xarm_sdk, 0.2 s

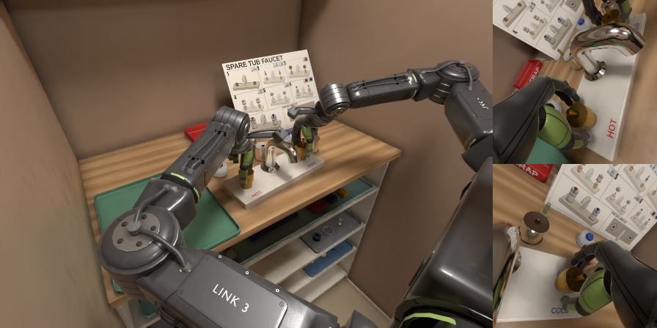R 514 -270 66, -1 -1 -100, 89 -45 -1, 55, tips 15 12 124, 24 82 125, 7 81 125, -10 41 61, -22 40 56. L 538 -40 72, 0 1 -100, -64 77 1, 55, tips 15 -12 125, 24 -82 125, 6 -82 125, -10 -41 61, -22 -40 55. Base. Camera 111 354 505, 60 -56 -57, -69 -72 -1
right.set_servo_cartesian([513.8, -269.7, 66.2, -179.5, 0.6, 63.0])
right.set_gripper_position(483)
right.move_thumb(14.6, 12.1, 124.3)
right.move_index(23.5, 81.9, 125.4)
right.move_middle(6.6, 81.4, 125.3)
right.move_ring(-10.2, 41.2, 61.0)
right.move_little(-21.7, 39.7, 55.8)
left.set_servo_cartesian([538.0, -39.9, 71.9, 179.5, 0.3, -140.3])
left.set_gripper_position(488)
left.move_thumb(15.3, -11.6, 124.6)
left.move_index(24.1, -81.7, 125.4)
left.move_middle(6.2, -81.8, 125.3)
left.move_ring(-9.8, -40.6, 61.0)
left.move_little(-21.8, -40.0, 54.7)
base.move(0.0, 0.0, 0.0)

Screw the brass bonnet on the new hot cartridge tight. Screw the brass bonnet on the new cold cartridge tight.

right.set_servo_cartesian([513.4, -269.7, 65.5, -179.6, 0.0, 84.8])
right.set_gripper_position(484)
right.move_thumb(14.4, 11.3, 124.3)
right.move_index(23.4, 81.5, 125.4)
right.move_middle(6.6, 82.2, 125.3)
right.move_ring(-10.2, 39.1, 64.5)
right.move_little(-21.0, 39.4, 57.7)
left.set_servo_cartesian([537.2, -40.0, 71.5, 179.4, 0.3, -118.0])
left.set_gripper_position(483)
left.move_thumb(15.1, -11.6, 124.6)
left.move_index(24.1, -82.4, 125.4)
left.move_middle(6.2, -81.5, 125.3)
left.move_ring(-9.8, -41.4, 64.6)
left.move_little(-20.9, -39.0, 58.0)
base.move(-0.1, 0.2, 0.0)
